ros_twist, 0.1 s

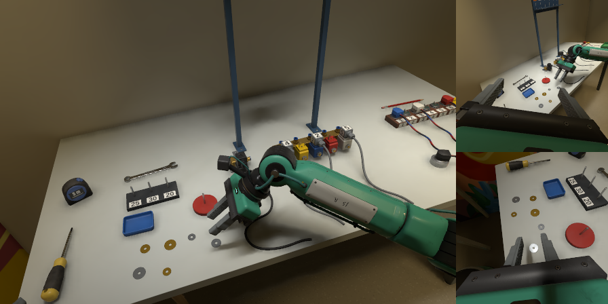R 680 124 77, 15 71 -69, 98 -20 1, 36. L 516 446 326, 76 -62 -21, -65 -66 -37, 110. Camera 236 199 639, 75 -22 -63, -35 -93 -9

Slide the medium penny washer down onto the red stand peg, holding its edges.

right_twist: {linear: {x: -0.009, y: 0.006, z: -0.135}, angular: {x: 0.00, y: 0.00, z: -0.04}}
right_gripper: {position: 0.036}
left_twist: {linear: {x: 0.000, y: 0.000, z: 0.000}, angular: {x: 0.00, y: 0.00, z: 0.00}}
left_gripper: {position: 0.110}
